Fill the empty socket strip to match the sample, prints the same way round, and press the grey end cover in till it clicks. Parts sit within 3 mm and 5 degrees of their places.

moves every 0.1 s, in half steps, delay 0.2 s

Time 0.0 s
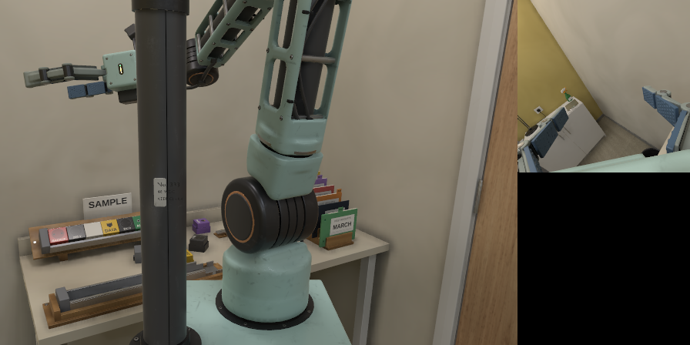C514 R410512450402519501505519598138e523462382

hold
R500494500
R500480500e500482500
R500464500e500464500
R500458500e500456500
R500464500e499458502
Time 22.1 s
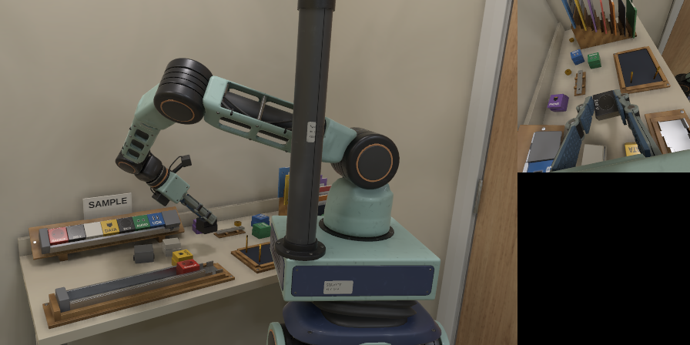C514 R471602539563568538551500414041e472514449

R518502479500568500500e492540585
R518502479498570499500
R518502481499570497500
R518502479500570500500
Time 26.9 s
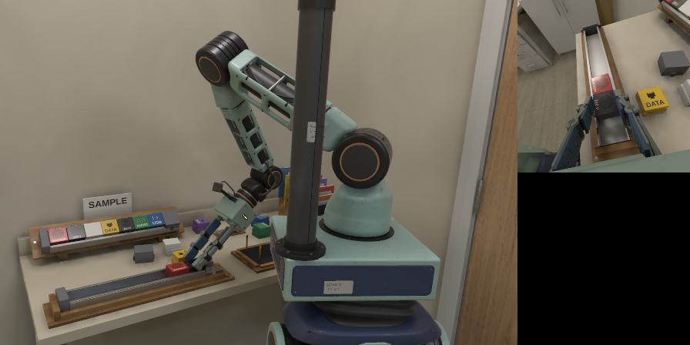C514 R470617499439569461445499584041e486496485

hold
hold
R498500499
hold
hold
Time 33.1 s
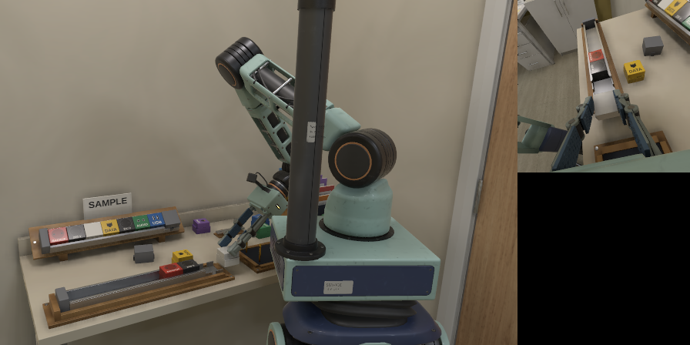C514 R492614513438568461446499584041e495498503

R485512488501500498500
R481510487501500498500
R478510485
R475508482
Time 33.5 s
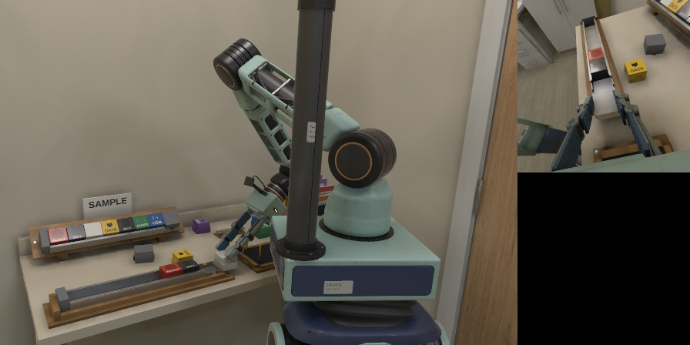C514 R490616511439569461446499584041e493499501

R471506481e485500477
R465506479e483498472
R464506476e485494471
R464506476e489494472
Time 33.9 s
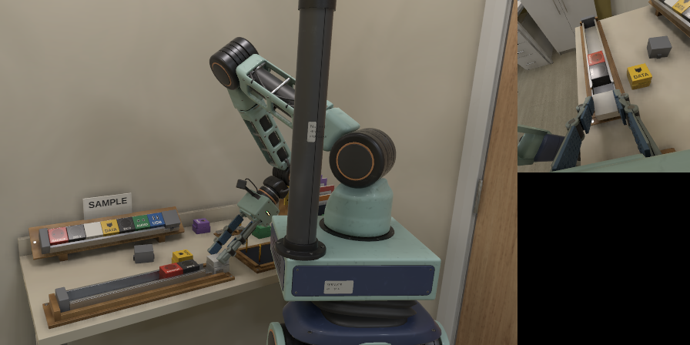C514 R484617508438569461446499584041e491498497

R464506476e489494472
R462506475500500500500e490496475
R463506473499500502500e489498477
R466504477
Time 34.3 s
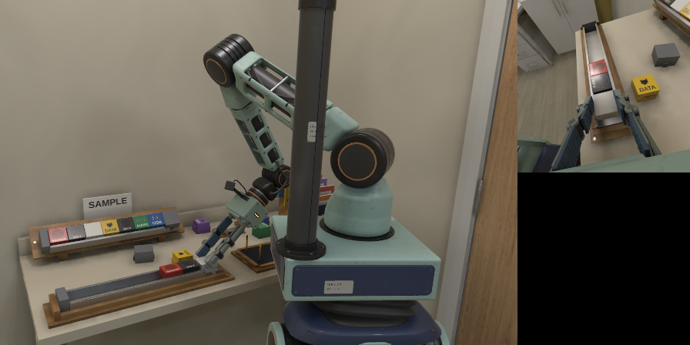C514 R476617503438569461446499584041e489496491

R469504480
R476502485
R486502491
R493502495
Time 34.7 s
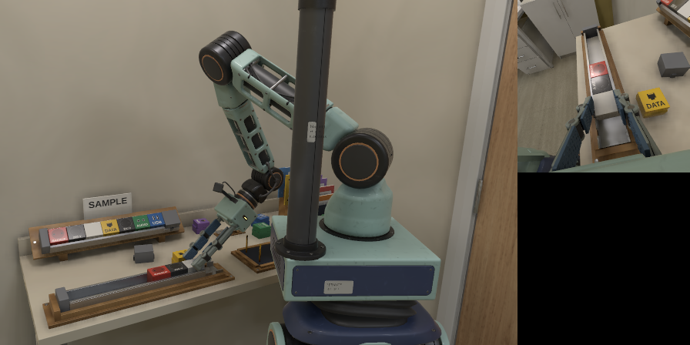C514 R469617499438568461446499584041e487495487

hold
hold
R498500499500500500521
R497498501
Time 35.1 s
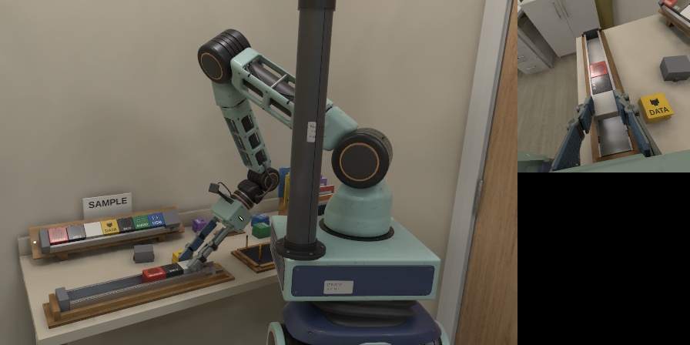C514 R468617498438568461446499584041e487495487

hold
hold
hold
hold
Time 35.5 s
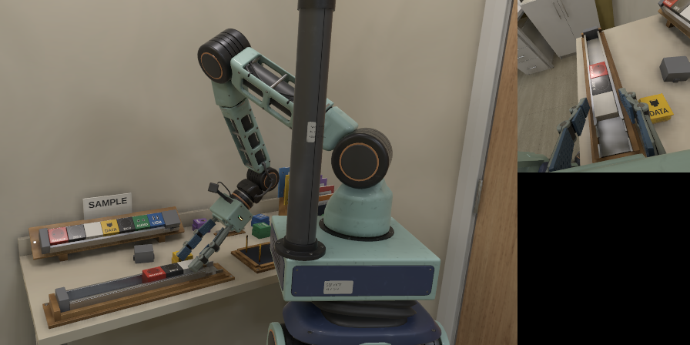C514 R468617498438568461446499584062e487494487

hold
R497472503500486500500
R495446509500472500500e514470486
R492452516500454500500e504490495
R491474518500438500500e490520509
R491488524500432500500e483538517
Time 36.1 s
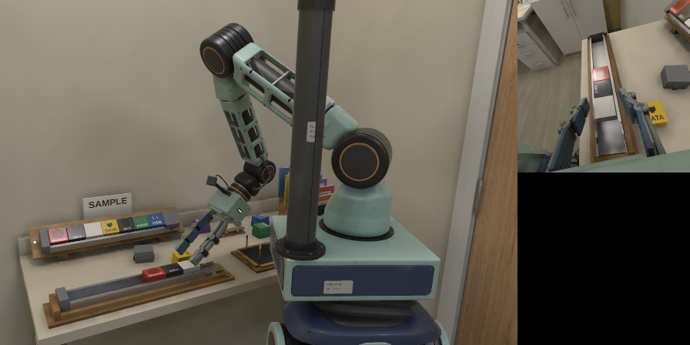C514 R467610499444568453435499576062e489491485

R491494524500432500500e480546518
R490498522500434500500e479552518
R488502526500434500500e479556518
R486506531502432501500e479560518
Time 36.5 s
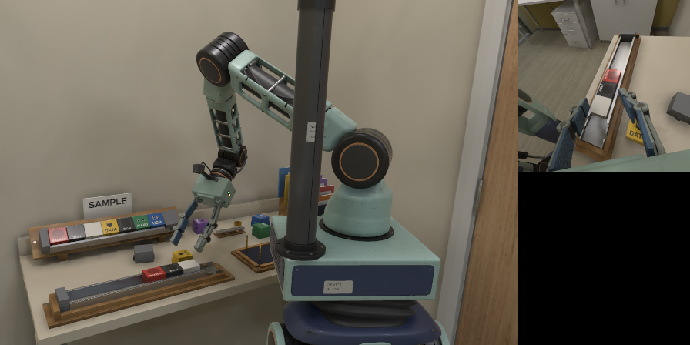C514 R465607504475568431406500534062e485501489

R482510536501432503503e479570518
R478516541502434501500
R475524550504436501500
R472528553504446501500
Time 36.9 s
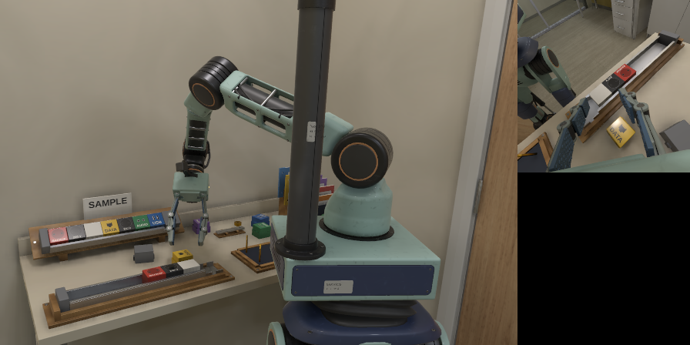C514 R462609511512568428401500483064e480516493

R474528548502458501500
R484518530501476503500
R494508511
hold
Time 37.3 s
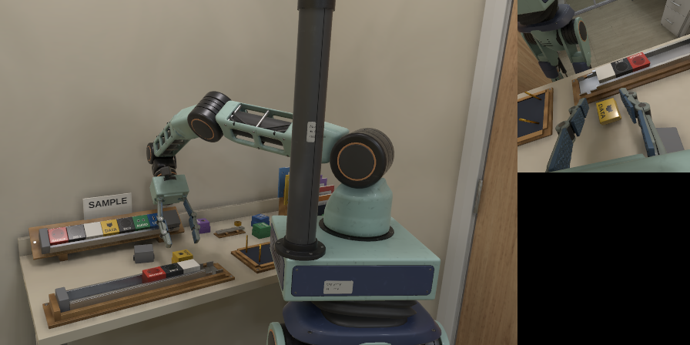C514 R457614522539569439415501448065e481534500

hold
hold
hold
hold
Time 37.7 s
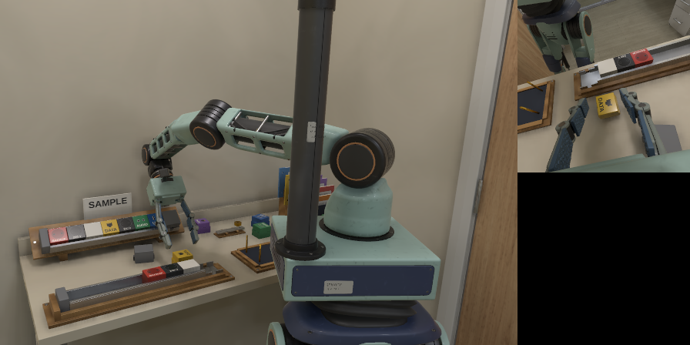C514 R457614522538570439415500447065e481533500

R497498501
hold
R500500500
hold
hold
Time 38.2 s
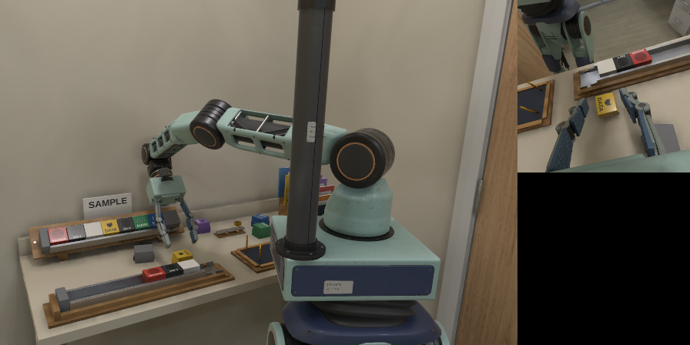C514 R457614522538570439415500447065e481533500

R505514493
R508526490500502500495
R505532491
R503530497500502500468
R503518499
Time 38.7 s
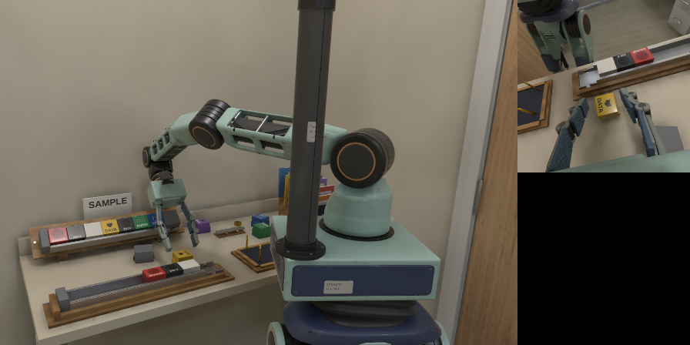C514 R458618521537570439415500448060e480534499

hold
hold
R500462500
R503428499500504500500e496446482
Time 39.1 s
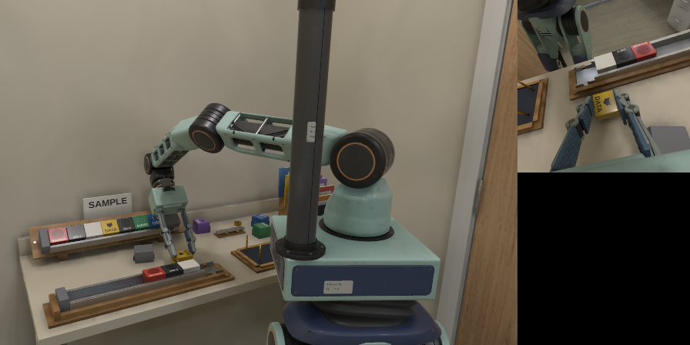C514 R458621520537570439414500448041e480535500

R517418496502522501500
R535432492500544500500
R546458491498558499500
R551482489498564499500e524428498
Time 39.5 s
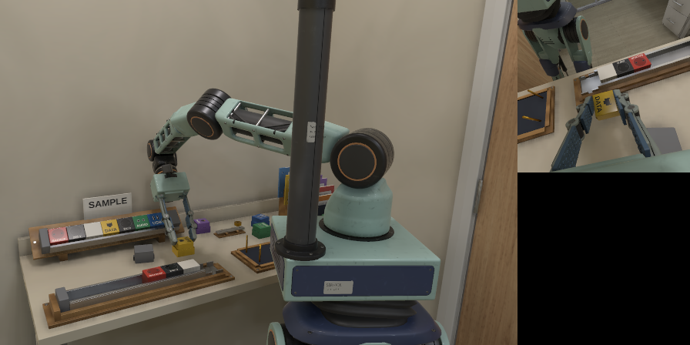C514 R460607520529571436409500459041e481518496

R549496488499566497500e524440498
R549500488499566497500e526442499
R551500489500566500500e529446502
R551502489500566500500e530450500
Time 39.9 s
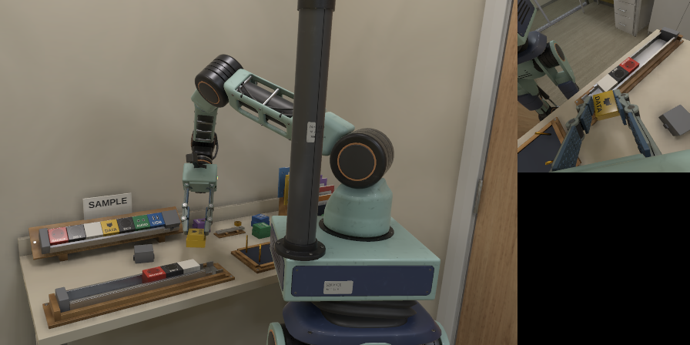C514 R471604517495570429400500507041e487503495

R553502490499564497500e529456502
R553504490499564497500e530460505
R552512492501564498500e528468506
R550522491501562498500e523482513
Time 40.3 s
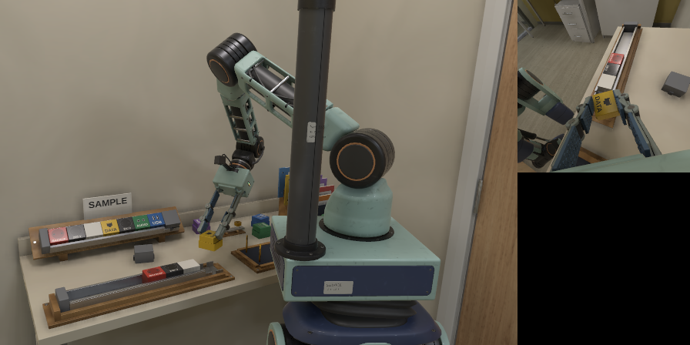C514 R482604515461570440416499554041e494493496

R537538492501546498500e511508523
R523550496499526497500e498530529
R509536499498510499500
hold
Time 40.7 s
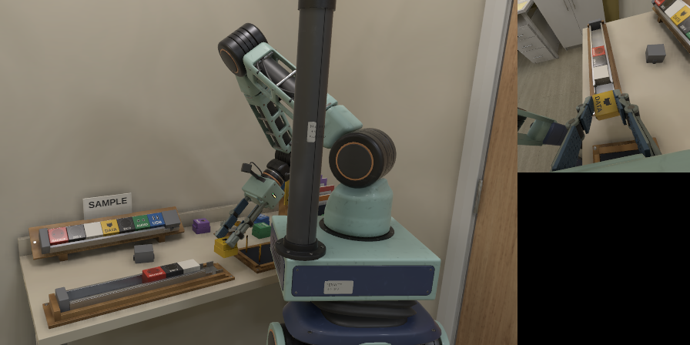C514 R491610513441570461444499583041e496493500

hold
hold
R497506497503500499500
R494512493503500497500
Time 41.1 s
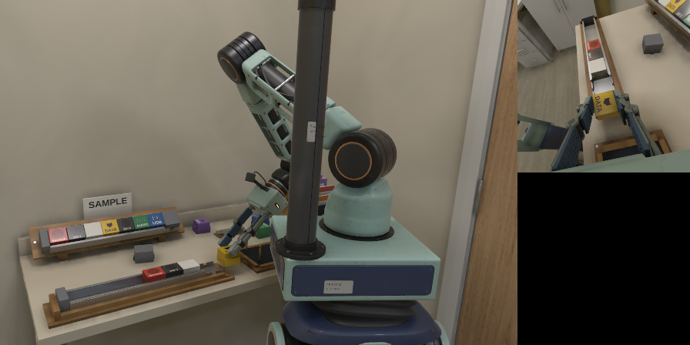C514 R492614513440570462446499584041e496495502

R489514489
R483512489501500498500
R481510487
R478510485
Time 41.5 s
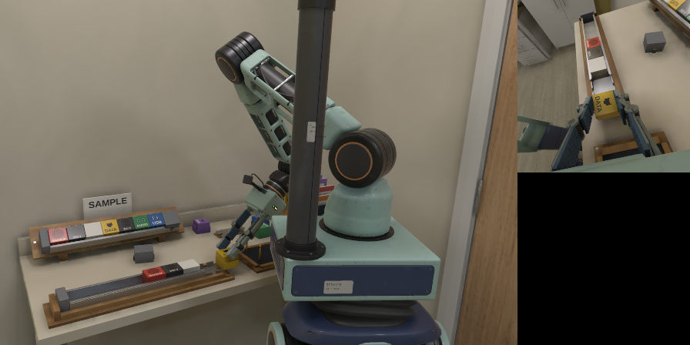C514 R490616512441572463446499584041e494495500

R475508482
R471504481e486498475
R468504477
R464504476
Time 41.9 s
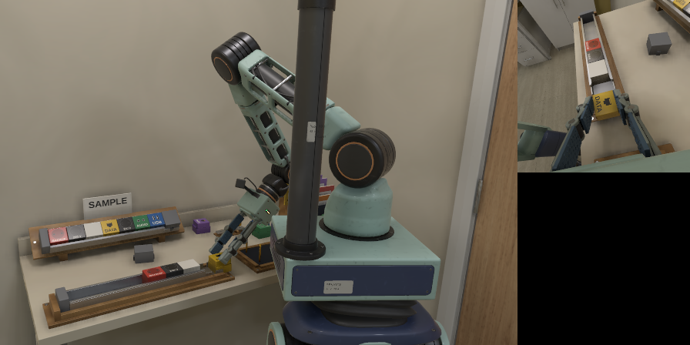C514 R485617509441572463446499584041e492495496

R464504476
R464504476
R464504476499500502500
R462504475e488502476
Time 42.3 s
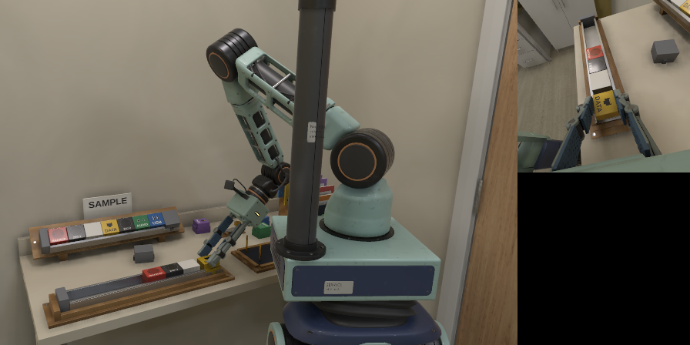C514 R478617504441572463446499584041e490493491

R466502477
R471502481
R478502485
R486502491
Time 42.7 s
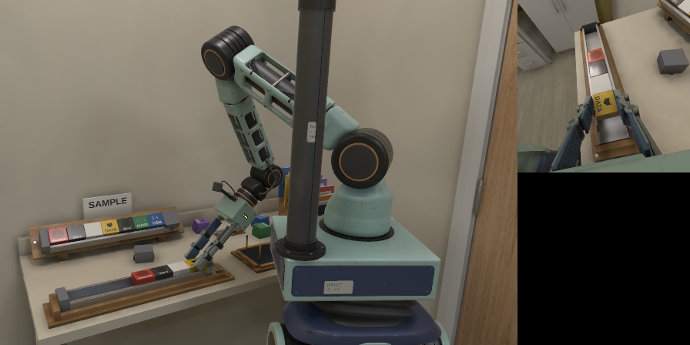C514 R470617499440571463446499584041e489492486

R491500495
hold
hold
R500500500499500502500
